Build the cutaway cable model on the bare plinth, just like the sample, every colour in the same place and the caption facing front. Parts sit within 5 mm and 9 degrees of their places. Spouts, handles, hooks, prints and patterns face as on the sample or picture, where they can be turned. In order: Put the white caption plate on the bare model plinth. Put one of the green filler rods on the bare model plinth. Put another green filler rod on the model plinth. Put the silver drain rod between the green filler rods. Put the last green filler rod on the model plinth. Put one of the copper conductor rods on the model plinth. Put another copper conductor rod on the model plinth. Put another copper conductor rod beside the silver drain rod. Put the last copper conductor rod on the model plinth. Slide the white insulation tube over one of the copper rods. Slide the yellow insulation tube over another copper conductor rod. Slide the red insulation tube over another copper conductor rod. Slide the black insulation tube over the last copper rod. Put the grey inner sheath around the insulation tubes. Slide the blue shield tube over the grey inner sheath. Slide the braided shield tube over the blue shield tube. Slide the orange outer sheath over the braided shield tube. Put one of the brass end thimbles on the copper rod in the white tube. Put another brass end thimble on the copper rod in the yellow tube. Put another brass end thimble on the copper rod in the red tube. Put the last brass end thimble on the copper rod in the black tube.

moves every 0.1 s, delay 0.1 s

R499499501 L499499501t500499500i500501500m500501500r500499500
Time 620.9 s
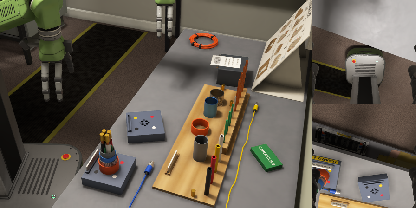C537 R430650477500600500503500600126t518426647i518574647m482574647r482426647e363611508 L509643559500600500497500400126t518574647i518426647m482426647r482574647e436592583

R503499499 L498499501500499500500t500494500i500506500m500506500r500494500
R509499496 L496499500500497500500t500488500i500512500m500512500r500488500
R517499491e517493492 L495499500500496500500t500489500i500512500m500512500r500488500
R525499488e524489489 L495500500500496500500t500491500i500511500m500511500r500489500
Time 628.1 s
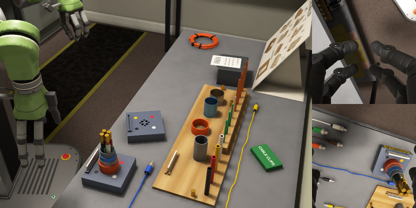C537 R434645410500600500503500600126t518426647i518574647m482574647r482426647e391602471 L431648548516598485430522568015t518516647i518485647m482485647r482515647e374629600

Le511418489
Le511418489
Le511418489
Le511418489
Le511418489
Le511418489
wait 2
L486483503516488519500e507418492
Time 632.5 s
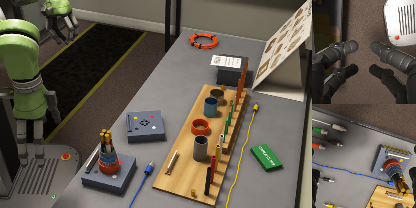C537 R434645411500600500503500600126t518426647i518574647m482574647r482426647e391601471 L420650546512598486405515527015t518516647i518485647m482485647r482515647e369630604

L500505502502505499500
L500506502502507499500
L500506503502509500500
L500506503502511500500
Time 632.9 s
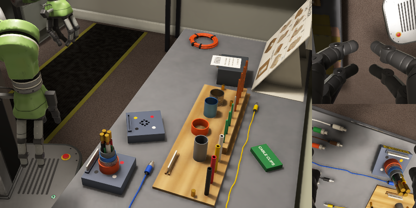C537 R434645411500600500503500600126t518426647i518574647m482574647r482426647e391601471 L420652547512598487407515534015t518516647i518485647m482485647r482515647e369630605

L500507503503513500500
L501507504504514500500
L501505504504515500500
L501504504503515500500
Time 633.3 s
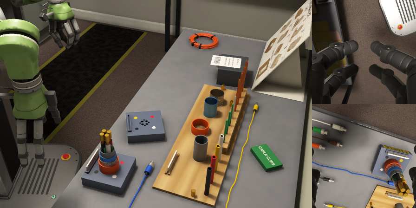C537 R434645411500600500503500600126t518426647i518574647m482574647r482426647e391601471 L421655548509599490415513551015t518516647i518485647m482485647r482515647e369630604

L500503504503516500500e500493501
L500500505503517500500e499489501
L501498505504518500500e499483501
L501496505504518501500e499477502
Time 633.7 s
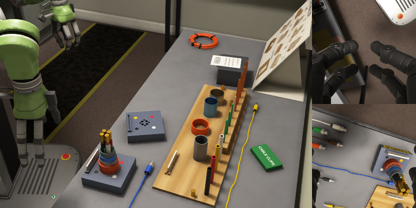C537 R434645411500600500503500600126t518426647i518574647m482574647r482426647e391601471 L421657549507599492427511568015t518516647i518485647m482485647r482515647e369630604

L500493505504518502500e498469502
L500490505505517503500e499462501
L500488504507516504500e500453500
L500485504508515506500e501445499
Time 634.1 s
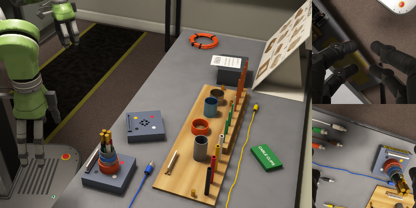C537 R434645411500600500503500600126t518426647i518574647m482574647r482426647e391601471 L422656551508599492448511584015t518516647i518485647m482485647r482515647e369630605

L499483504509515507500e502441498
L499481504510514509500e506442495
L499480504511512510500e508441492
L499478504512513511500e509436491
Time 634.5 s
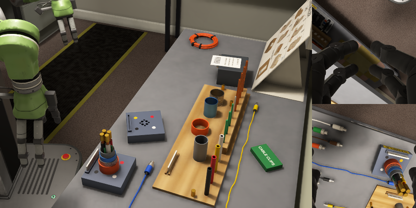C537 R434645411500600500503500600126t518426647i518574647m482574647r482426647e391601471 L422653552511599490468513594015t518516647i518485647m482485647r482515647e368630606

L498477505513511512500e509431491
L497477505514509513500e509428491
L496475505514506514500e509425491
L495475506514504514500e508424492
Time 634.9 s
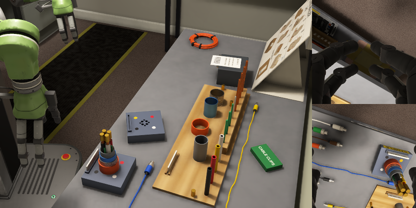C537 R434645411500600500503500600126t518426647i518574647m482574647r482426647e391601471 L424651552512599488482514597015t518516647i518485647m482485647r482515647e368630605

Le508424492
Le508424492
Le508424492
Le508424492
Le508424492
Le508424492
Le508424492
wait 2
L500477506514507514500e511426489
L505482505514510514500e515431486
L512491504515511514500e519439483
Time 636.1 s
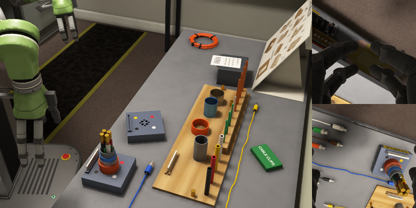C537 R434645411500600500503500600126t518426647i518574647m482574647r482426647e391601471 L424651552513598488486514598015t518516647i518485647m482485647r482515647e369630605

L519501502515513514500e524446479
L526510500514515514500e527448479
L528515499512516512500e525448482
L528516499509516509500e520447487
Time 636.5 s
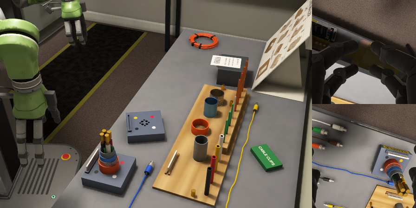C537 R434645411500600500503500600126t518426647i518574647m482574647r482426647e391602471 L432656552508599493503507600015t518516647i518485647m482485647r482515647e374629600

L524516499506514506500e514446492
L519514500503511503500e506446498
L514511500501509500500e499446503
L508507500500505499500e494446505
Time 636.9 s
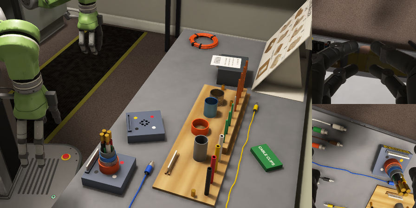C537 R435645410500600500503500600126t518426647i518574647m482574647r482426647e391602471 L443663551499600500523500597015t518516647i518485647m482485647r482515647e384627594

L504504500499503499500e492446506
Le491446507
Le490446507
Le490446507
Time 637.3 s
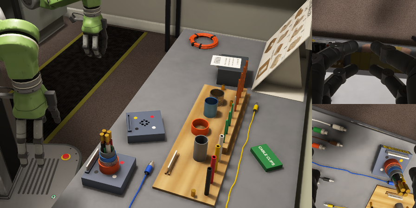C537 R434645411500600500503500600126t518426647i518574647m482574647r482426647e391602471 L446666551500600500529500596015t518516647i518485647m482485647r482515647e386627593

Le490446507
L499499502500500500500e490446507
Le491446507
Le490446507
L499500501e490446507
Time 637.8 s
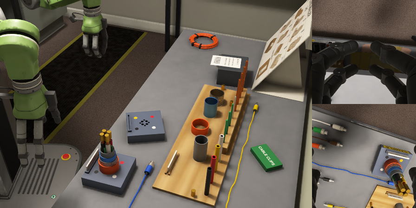C537 R434645411500600500503500600126t518426647i518574647m482574647r482426647e391602471 L446666551500600500529500596015t518516647i518485647m482485647r482515647e386627593

Le490446507
R499496501
hold
hold
L499500501
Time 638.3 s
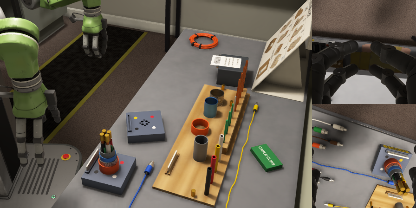C537 R434644411500600500503500600126t518426647i518574647m482574647r482426647e391601471 L446666551500600500529500596015t518516647i518485647m482485647r482515647e386627593

L499502501500501500500
L500504500500502500500
L500505500501502500500
L501505500501503500500
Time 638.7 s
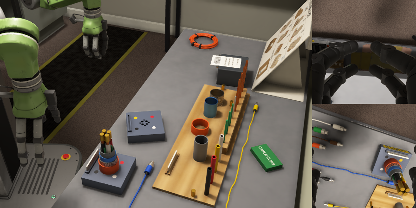C537 R434644411500600500503500600126t518426647i518574647m482574647r482426647e391601471 L446667551500600500530500595015t518516647i518485647m482485647r482515647e386627593

L500506500500504500500
L501506500500504500500
L500505501500504500500
L500504500500505500500
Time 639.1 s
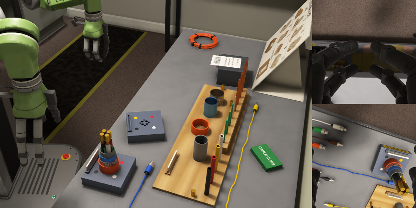C537 R434644411500600500503500600126t518426647i518574647m482574647r482426647e391601471 L447670550499600501535499594015t518516647i518485647m482485647r482515647e386627593

L500503500500505500500e500495500
L500500500500505500500e499491500
L499498500500505500500e498486501
L498497500500505499500e497481502
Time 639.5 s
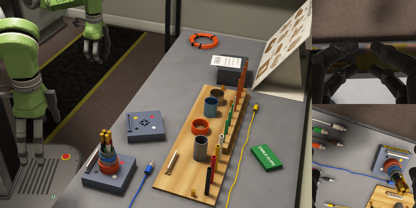C537 R434644411500600500503500600126t518426647i518574647m482574647r482426647e391601471 L447671550499600501541499591015t518516647i518485647m482485647r482515647e386627593

L498495500500505499500e496475503
L498494501499504500500e495469504
L498493501499504500500e494462504
L497492501499503500500e493456505
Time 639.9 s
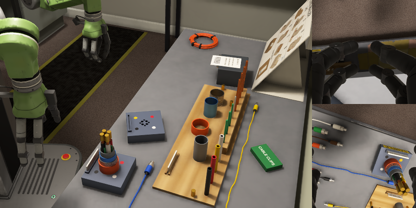C537 R434644411500600500503500600126t518426647i518574647m482574647r482426647e391601471 L447669550500600501548499588015t518516647i518485647m482485647r482515647e386627593

L497492500499503500500e492451506
L497493501e491447506
L497494501500502500500e490444507
L498496501e490442507
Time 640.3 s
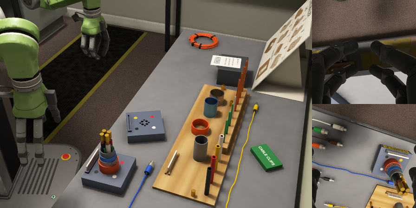C537 R434644411500600500503500600126t518426647i518574647m482574647r482426647e391601471 L446666550500600500551500586015t518516647i518485647m482485647r482515647e386627593

Le490441507
L499499501e489442508
Le489442508
Le489442508
Le489442508
Le489442508
Le489442508
Le489442508
Le489442508
Le489442508
L498497502e488443508
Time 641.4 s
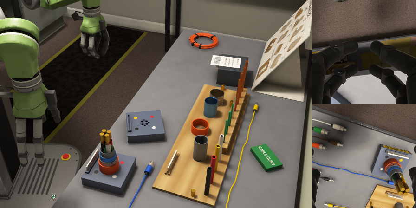C537 R434644411500600500503500600126t518426647i518574647m482574647r482426647e391601471 L446665550500600500552500585015t518516647i518485647m482485647r482515647e386627592

L498496502e488443509
Le489443508
Le489443508
Le489443508
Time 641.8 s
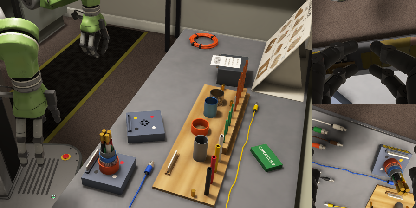C537 R434644411500600500503500600126t518426647i518574647m482574647r482426647e391601471 L445664550500600500552500585015t518516647i518485647m482485647r482515647e386627593

Le489443508
Le488443508
Le488443508
L499497501
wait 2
R499499501500508500500
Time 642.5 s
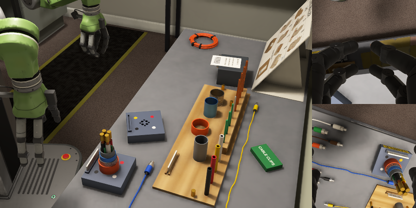C537 R434644411500600500503500600126t518426647i518574647m482574647r482426647e391601471 L445664550500600500552500585015t518516647i518485647m482485647r482515647e386627592

R499499501500520500500
R499499501500531500500
R499499502500538500500
R499499501500539500500
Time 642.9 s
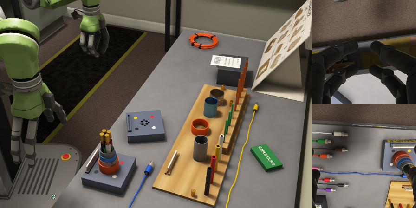C537 R434644410500600500528500596126t518426647i518574647m482574647r482426647e391600472 L445664550500600500552500585015t518516647i518485647m482485647r482515647e386627592

R499499501500536500500
R499499501500529500500
R499499501499520500500
R499499501499511500500
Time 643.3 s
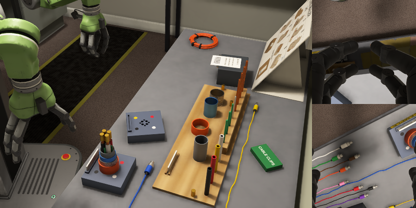C537 R434644411500600500572500570126t518426647i518574647m482574647r482426647e390597472 L445664550500600500552500585015t518516647i518485647m482485647r482515647e386627592

hold
hold
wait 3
R499500501
R499501501
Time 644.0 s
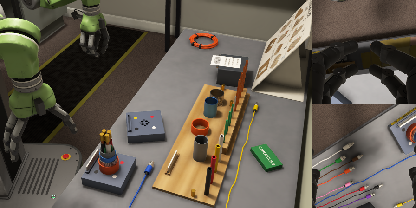C537 R434644410500600500578500562126t518426647i518574647m482574647r482426647e390597472 L445664550500600500552500585015t518516647i518485647m482485647r482515647e386627592

hold
hold
hold
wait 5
R503499505500501499500t500505500i500495500m500495500r500505500 L505499505499501499500
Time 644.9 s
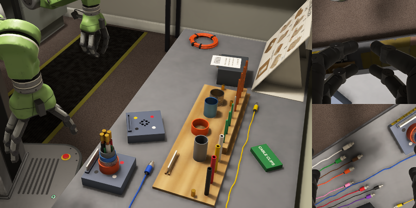C537 R434645410500600500578500562126t518426647i518574647m482574647r482426647e390597472 L445664550500600500552500585015t518516647i518485647m482485647r482515647e386627592

R508499508501502499500t500511500i500489500m500489500r500511500 L512499509
R513499512500502500500t500512500i500489500m500489500r500511500 L521500514499502500500
R516498514500502500500t500510499i500489499m500489499r500511499 L529500518500503500500
R519499517500503500500t500507500i500489500m500489500r500511500 L536499524500504500500
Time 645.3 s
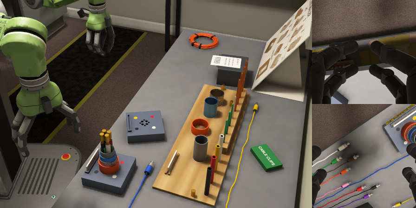C537 R438645414500600500580500560109t518438647i518563647m482563647r482437647e391597473 L452664554500600499554501584015t518516647i518485647m482485647r482515647e389626592

R522499519500503500500t500505500i500489500m500489500r500511500 L540498529500504499500
R525499523500504500500t500505500i500488500m500488500r500512500 L540499535500504499500
R526498526500504500500t500506500i500489500m500489500r500511500 L539499538500504499500
R526498529500504499500t500507500i500489500m500489500r500511500 L536499542500504499500
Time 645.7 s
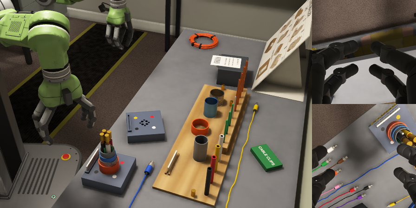C537 R449645422500600500583500556088t518445647i518549647m482549647r482451647e395596476 L469664566500600499559501581015t518516647i518485647m482485647r482515647e398623593

R526499530500505499500t500508500i500488500m500488500r500512500e510500509 L532499544500503499500
R525499532500505500500t500509500i500488500m500488500r500512500e511500510 L527499547501503499500
R524499533500505500500t500509500i500488500m500488500r500512500e511498510 L523499550501504499500
R523499533501504499500t500509500i500488500m500488500r500512500e510498511 L519498552500504500500
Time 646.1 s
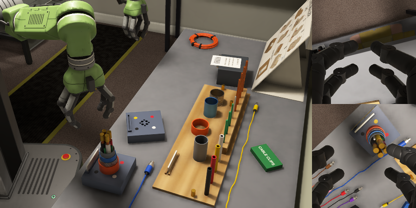C537 R459645433500600500586500551068t518453647i518537647m482537647r482463647e399595480 L481664582500600499562501578015t518516647i518485647m482485647r482515647e408620598

R521499534501504499500t500510500i500488500m500488500r500512500 L514499554500504500500
R520498535500505499500t500512500i500487500m500487500r500513500 L509499555501504499500
R518499537500505500500t500512500i500489500m500489500r500511500 L504499555501504499500
R516499537500505500500t500512500i500494500m500494500r500506500 L499499555500504499500
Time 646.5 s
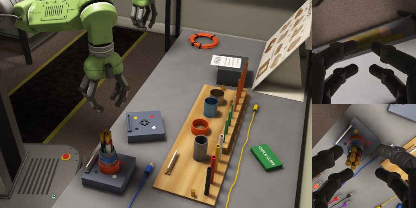C537 R470645449500600500590500544038t518468647i518522647m482522647r482478647e402594485 L489664607500600499568500574015t518516647i518485647m482485647r482515647e412618605

R515500537500504500500t500512500i500496500m500496500r500504500 L495499555500503500500
R514500538501504499500t500503499i500495498m500495498r500505498 L491499555501503500500
R513501538501505499500t500510496i500483493m500483493r500517493 L487499554501504500500
R510502538500505500500t500504500i500499500m500499500r500501500 L483499553501504500500
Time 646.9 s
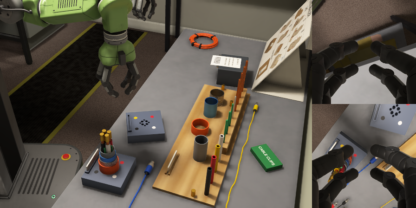C537 R476645463500600500592500539021t518479647i518516647m482516647r482484647e404593491 L487664628500600499571501571015t518516647i518485647m482485647r482515647e413617614

R508503538500504500500t500507499i500494498m500494498r500506498 L480499552500504500500
R502503535501504500500t500512496i500487494m500487494r500513494 L478499551500503500500
R495503531501505500500t500500501i500506502m500506502r500494502 L476499549501503500500
R488503526500505500500 L473499548501504500500
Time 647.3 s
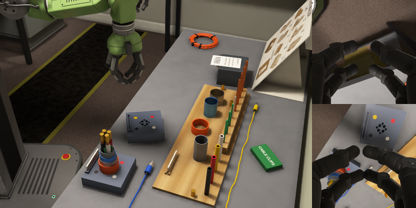C537 R479646480500600500595500532000t518490643i518503642m482506643r482494643e404593497 L478664653500600499575501566015t518516647i518485647m482485647r482515647e409617622

R483504522500504500500 L470499547501504500500
R478504518501504500500e480509508 L468498545501503500500
R475503515501504500500 L466498543501503500500
R473502512500504500500 L464499541500504500500
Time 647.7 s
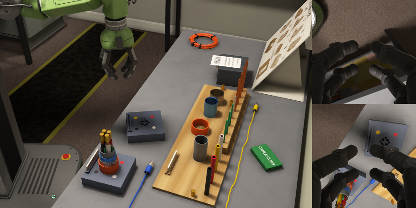C537 R472648489500600500597500526015t518484646i518515646m482515646r482485646e397595501 L466664673500600499579500562015t518516647i518485647m482485647r482515647e404618629

R473502511500504500500 L463499540500504500500
R476502508501503500500 L462499537501503500500
R480501506501502500500e485506503 L463499533501503500500
R485501504500502501500e489508502 L467499526501503501500
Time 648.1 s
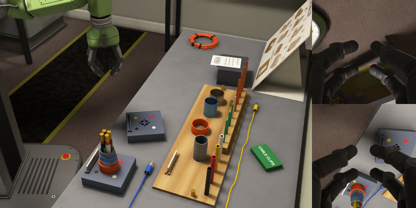C537 R463649493501600500598499521015t518484647i518516647m482516647r482484647e386597504 L453664688501600499581500558015t518516647i518485647m482485647r482515647e399619635

R488501503 L473499520501502501500
R492501501500501501500 L480499514500502500500
R495500500 L486499509500501500500
R497500500 L493499504
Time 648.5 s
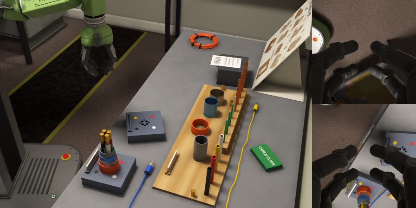C537 R458649495500600500598500519015t518484647i518516647m482516647r482484647e382599505 L440664698501600499584500555015t518516647i518485647m482485647r482515647e394619639

L497499500
hold
hold
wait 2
R499500498 L499500498
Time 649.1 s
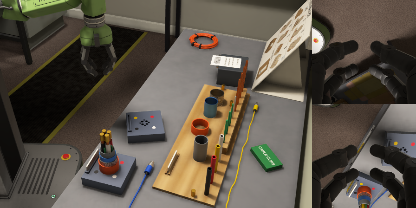C537 R457649495500600500598500519015t518484647i518516647m482516647r482484647e382599505 L439664698500600499583500555015t518516647i518485647m482485647r482515647e394619639

R499500497 L499501497
hold
hold
hold
R498501499 L499500499 B502500499
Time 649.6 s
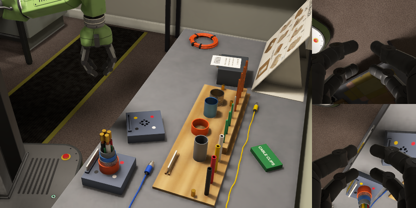C537 R457649495500600500598500519015t518484647i518516647m482516647r482484647e382599505 L439664698500600499583500555015t518516647i518485647m482485647r482515647e393619639

B506502495
R499500499 L500499499 B513504489
B521506483
B529508478
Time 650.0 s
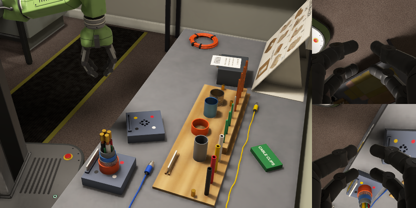C537 R458649493500600500599500517015t518484647i518516647m482516647r482484647e383599505 L445664697501600499585500553015t518516647i518485647m482485647r482515647e397619639

B536510473
B541512468
B546513464
B551514460
